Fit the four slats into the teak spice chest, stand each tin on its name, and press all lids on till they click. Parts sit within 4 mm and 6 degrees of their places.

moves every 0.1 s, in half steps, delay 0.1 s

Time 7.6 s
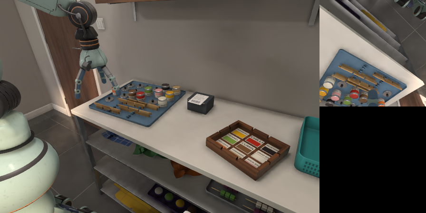C530 R436574417499600500410499543142t500418647i571541647m429541647e355479411

hold
R500502500
Re506488499
Re510476499
Re510474499
R502500502
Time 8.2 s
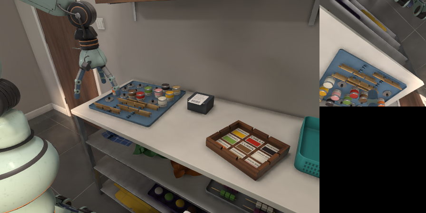C530 R436574417499600500410499543142t500418647i571541647m429541647e356477411

R498500498
R496500496
hold
hold
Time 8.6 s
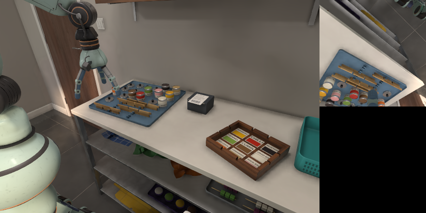C530 R436575417499600500410499543142t500418647i571541647m429541647e357475411

hold
hold
B500497500
B500494500
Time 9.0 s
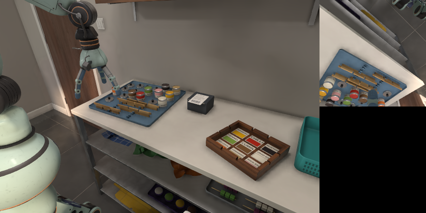C530 R436574417499600500410499543142t500418647i571541647m429541647e357475411

B500490500
B500486500
B501482500
B501478500
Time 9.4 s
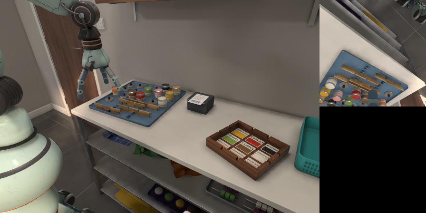C530 R439574415499600500410499543142t500418647i571541647m429541647e361475409

B501476500
B501473500
B500470500
B500468500
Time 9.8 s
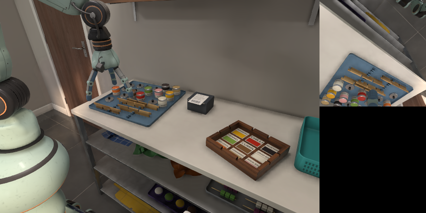C530 R449574411499600500410499543142t500418647i571541647m429541647e370475405

B501466500
B501464499
B501463499
B501463500
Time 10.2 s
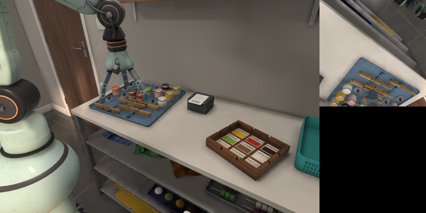C530 R463574405499600500410499543142t500418647i571541647m429541647e384475399

B501462500
B501462500
B501463500
B501463500
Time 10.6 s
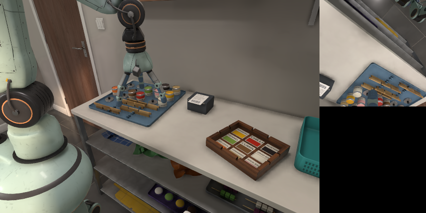C530 R478574398499600500410499543142t500418647i571541647m429541647e399475392

B501465500
B501467500
B501469500
B501471500
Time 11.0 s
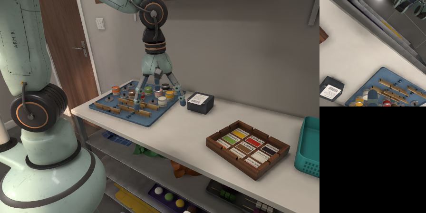C530 R492574392499600500410499543142t500418647i571541647m429541647e413475386

B500473500
B500476500
B500479500
B501483499
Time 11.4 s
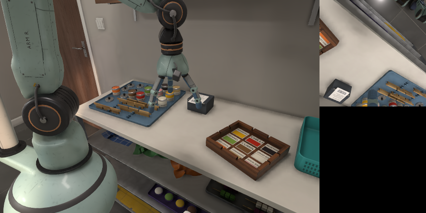C530 R503574386499600500410499543142t500418647i571541647m429541647e424475381

B501486499
B500490500
B500494501
hold
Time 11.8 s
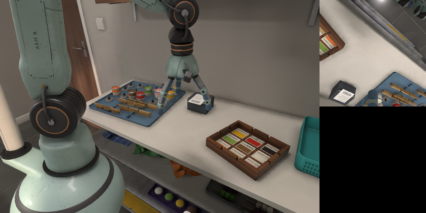C530 R509575384499600500410499543142t500418647i571541647m429541647e430475378

hold
hold
hold
hold
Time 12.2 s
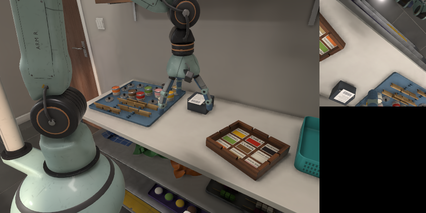C530 R509574384499600500410499543142t500418647i571541647m429541647e431475378

R482514524500498500500t500507500i494497500m506497500
R461528550500492500500t500512500i490494500m510494500
R447534567500482500500t500511500i490494500m510494500
R442540575500474500500t500509499i491495499m509495499
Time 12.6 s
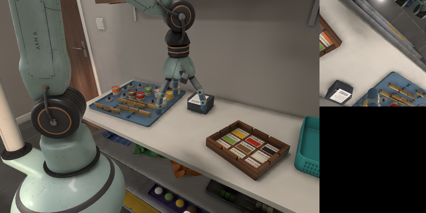C530 R505578389499600500409499541134t500425647i565538647m435538647e429475378

R440544576502468500500t500506500i491495500m509495500
R440542578502466500500t500505500i490495500m510495500
R438542578502464500500t500505500i490494500m510494500
R438544578502464500500t500507500i490494500m510494500
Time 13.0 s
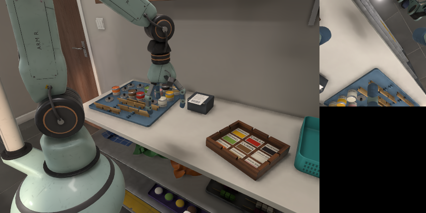C530 R492587406500600499402500519110t500435647i554531647m446531647e426475377

R438544580502464500500t500508500i490494500m510494500
R438542580502464502500t500508500i490494500m510494500
R438544578502462502500t500508500i490494500m510494500
R440544580502462500500t500508500i490494500m510494500
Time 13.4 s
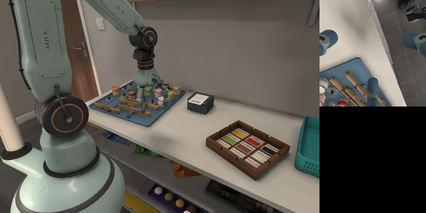C530 R479596423500600499400500492086t500443647i542524647m458524647e430476380

R440542580502464500500t500509500i489494500m511494500
R440542578502464502500t500511500i489494500m511494500
R438544578502464502500t500512500i489494500m511494500
R438544580504464502500t500512500i489494500m511494500
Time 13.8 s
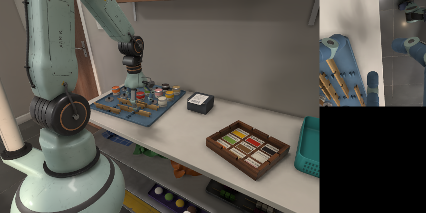C530 R465606440500600499406500465060t500454647i530517647m470517647e435478391

R440544580504464500500t500512500i489493500m511493500
R440546580502462500500t500513500i495497500m505497500
R440546580502462502500t500513500i495497500m505497500
R438546580502464502500t500512500
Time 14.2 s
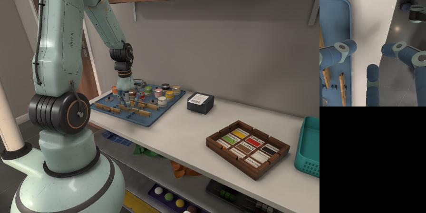C530 R452615457501600499420500440032t500470647i518510647m482510647e436483407

R440548578502464500500t500506497i489493495m511493495
R442550577502464500500t500504499i499499499m501499499
R442552575502470500500t500502500
R447554569502478500500
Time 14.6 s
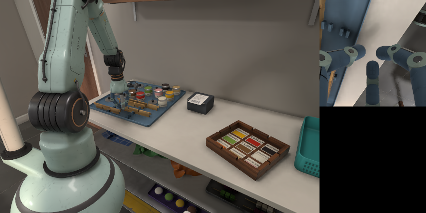C530 R438626474500600499439500421014t500481645i511506645m489506645e433492423

R460550554502488502500
R474542536i501501501m499501501
R488524517
R498508504
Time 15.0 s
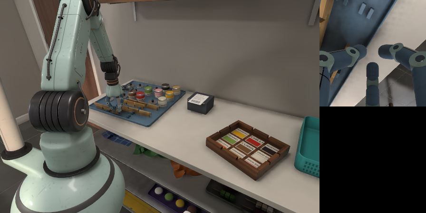C530 R429636486500600500448500415019t500482646i515509646m485509646e429502435

hold
R502500500500500500500
hold
R500506500
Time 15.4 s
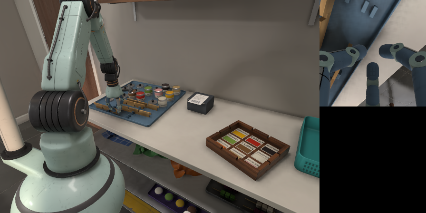C530 R429637486500600500448500415020t500482646i516509647m484509647e429503436

R504526498
R508548497500498498500t500504500i495497500m505497500
R506550499
R502540498t500504501i495497500m505497500
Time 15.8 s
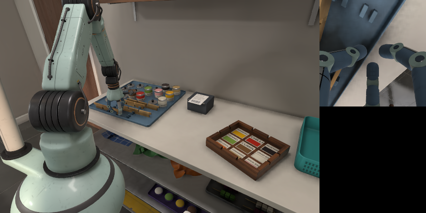C530 R430643486500600500448500414019t500483646i515509647m485509647e429506439

R500522498t500504500i495497499m505497499
Rt500505500i495496500m501499500
Rt500506500i495496500
Rt500505500i495496499
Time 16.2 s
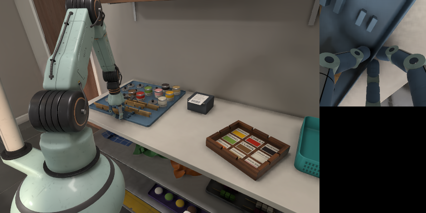C530 R430648485501600500448500414008t500488647i510507647m490507647e430510442

Rt500506500i494495499
Rt500506497i491493495m508495496
Rt500517489i478485483m521486485
R494504495t500525481i468479469m531480473
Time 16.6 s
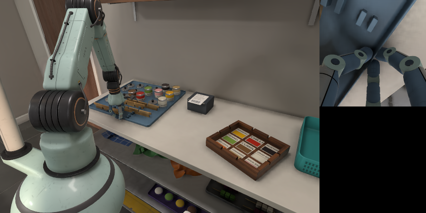C530 R430648486501600500448501414005t500491648i507507649m490507647e430510442

R491502489t500528479i468478467m531480471
R486500481i468479468
R479500470
R472500459
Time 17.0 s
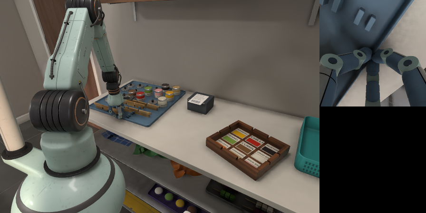C530 R429648485501600501448501414000t500490647i504503646m494503644e429509442

R467500452
R465500448
R465500446
R463500444
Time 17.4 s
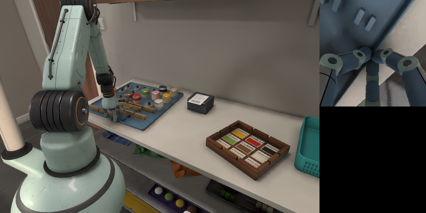C530 R423648477501600501448502414000t500490647i504503646m494503644e426506439

R463502444
R463502444
R463502444
R461502444i469481469
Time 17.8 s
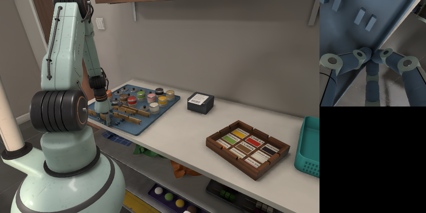C530 R416648467501600501448502414000t500490647i504503646m494503644e421503437

R461502444
R463502444
R465502444
R467502448498500502500
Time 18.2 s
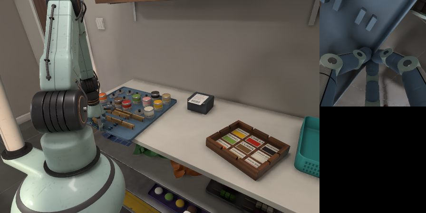C530 R409648457501600501448502414000t500490647i504503646m494503644e416501434

R470502453
R478502462
R483502468
R486502475
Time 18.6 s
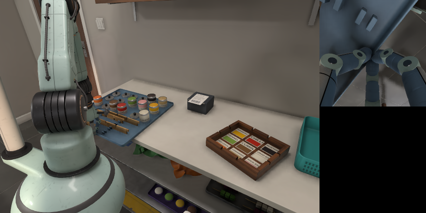C530 R403648450501600501448501414000t500490647i504503646m494503644e412500433

R490502479t500523486i475485478m524487481
Rt500508496i491494494m509495495
Rt500499500i501501500m499501500
Rt500497500i503502500m498502500
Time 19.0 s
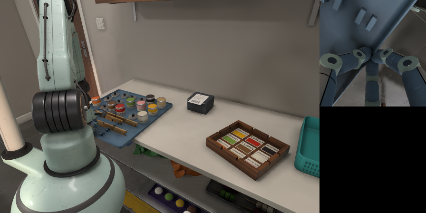C530 R402648447501600501448501414000t500489647i504503646m494502645e411500432

Rt500497499i504503500m496503500
R499504494498500500500t500494499i509506500m494504501
Rm494504501
Rt500496499m495504501
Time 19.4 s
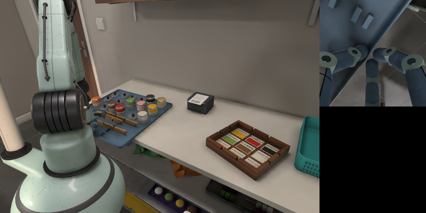C530 R401648446500600500448501414009t500483647i509505646m490505645e410500432

hold
Rt500498500
Ri501500500
Rm499500501
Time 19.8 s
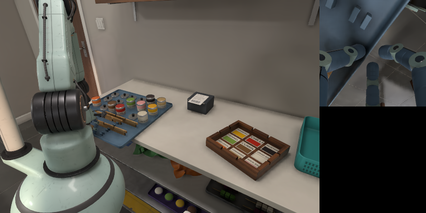C530 R401648446500600500448500414020t500480646i515509646m485509646e410500432

Rt500499501
R500496500
R502474502t500500501
R502450502t500502500
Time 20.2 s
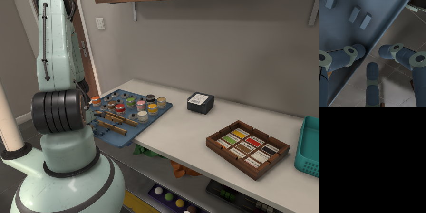C530 R401648446501600500448500414022t500479646i515509646m484509647e410500432

R506430503
R515422508500502500500t500502500
R534430523
R551448537500502500500
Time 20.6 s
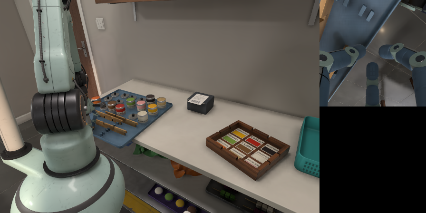C530 R403634447500600500448500415020t500481646i515509646m484509647e415489419

R562474544498502500500
R562496544500502500500
R551510537500502500500
R536514524
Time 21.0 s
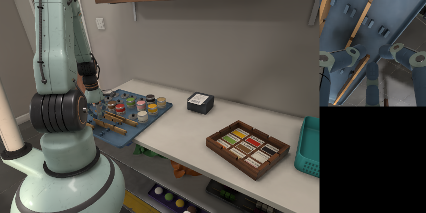C530 R415627456499600500446500416020t500482647i515509646m484509647e423487416

R519508512
R506502505
hold
hold
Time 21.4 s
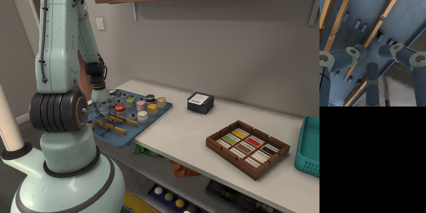C530 R420629459499600500446500416020t500482647i515509646m484509647e425489419

R502524498
R504548496
R504558498502500498500
R502556498t500505500i496498500m505498500
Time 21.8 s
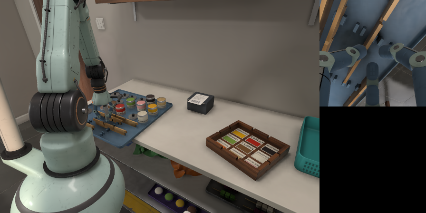C530 R421634459500600500446500416020t500482647i515509646m484509647e425492423

R500546498
R500532500t500505500i496498500m505497499
R500516500t500505500i496498500m505497499
Rt500501500i496497500m505497500
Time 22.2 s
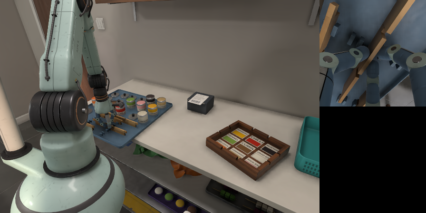C530 R421644459501600501446501416012t500486647i512507646m488507647e425498432

Ri496497500m500499500
Rt500499499i496497500m499500500
R500496500i495497499
R500476500t500508497i493495496m509495496
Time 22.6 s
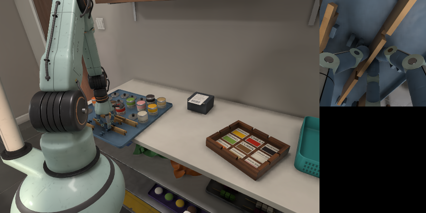C530 R421645458501600501446501416008t500486647i509506647m490506647e425499432

R506454499t500519490i480488484m522487485
R529438493500506500500t500523487i478486481m526484480
R556434485500516500500
R578446480500532500500t500522487i477485480m524485480
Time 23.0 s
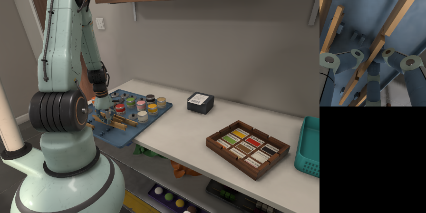C530 R424636458501600501444501417001t500488646i505504645m494505645e426492424

R593464479498548500500t500524485i474484477m526483477
R595476477498558502500t500527483i471482473m529482473
R595484477500564500500t500528481i470481471m530481471
R595490477500564498500
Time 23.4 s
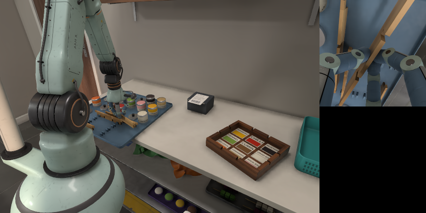C530 R442627453500600501421500439001t500489646i505505645m495505645e435487413

R593494477498564500500
R593496477498564500500
R595496477500564498500
R593498477500564498500
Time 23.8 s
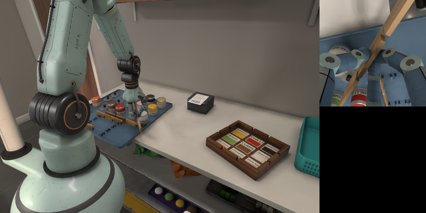C530 R462625449499600501401500484000t500489646i505505645m495505645e443486410

R593500477498564500500
R593502477498564500500
R593502477500564498500
R593500477500564498500
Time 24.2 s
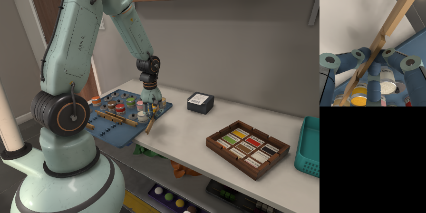C530 R485625443499600500407499538000t500489646i505505645m495505645e454489408

R593500477500564500500
R593500477500562500500t500525484i473482475m527482475
R593500477498564500500t500519488i479486482m521485482
R591500477498564498500
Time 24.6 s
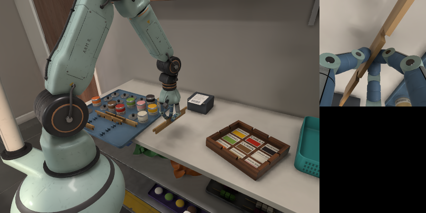C530 R503625438499600501431499573001t500489646i505505645m495505645e462492406

R591500479500562498500t500521487i477485480m523484480
R593500477500562498500t500520488i478486482m522485482
R593500477500564500500t500521487i477485480m523485480
R593500477500564500500t500520488i478486482m522485482
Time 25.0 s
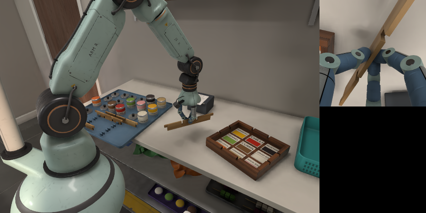C530 R523625434500600500473500596001t500489646i505505645m495505645e472497405

R593500477500564500500
R591500477500564498500
R591500477500564498500
R593502477500564500500
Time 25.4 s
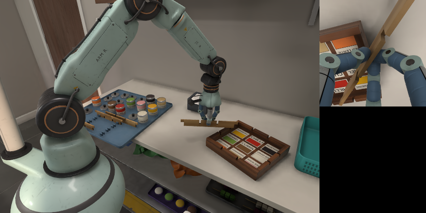C530 R544625429500600500521500598001t500489646i505505645m495505645e483505403

R593502477500562500500
R595504477500562498500
R597506477500560498500t500521487i477485480m523485480
R597508477500546498500
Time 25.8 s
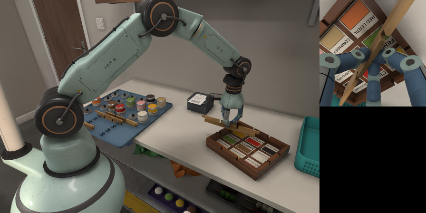C530 R564625423499600500564500577001t500489646i505505645m495505645e494516400

R593510477500532498500t500524485i474483477m526483477
R572516481500518498500t500526483i472482473m529481473
R547520489t500527481i470481471m530481471
R522514496t500525484i472483475m528482475
